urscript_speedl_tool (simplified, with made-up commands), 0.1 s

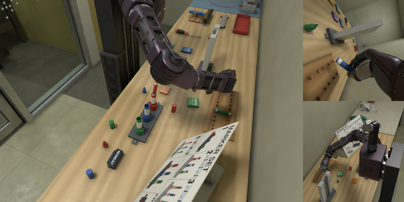R 374 586 673, 54 81 24, 1 -29 96, 10, tips 13 27 104, 20 51 105, 5 51 105, -8 34 48, -18 35 43. Base. Camera 695, 1 73 69, 100 -2 0

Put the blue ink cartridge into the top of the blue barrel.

speedl(in_tool([-0.002, -0.003, -0.005, 0.00, 0.00, 0.00]), a=5)
rq_move(255)
set_thumb([0.000, 0.000, 0.000])
set_index([0.000, 0.000, 0.000])
set_middle([0.000, 0.000, 0.000])
set_ring([0.000, 0.000, 0.000])
set_little([0.000, 0.000, 0.000])
set_base([0.000, 0.000, 0.00])
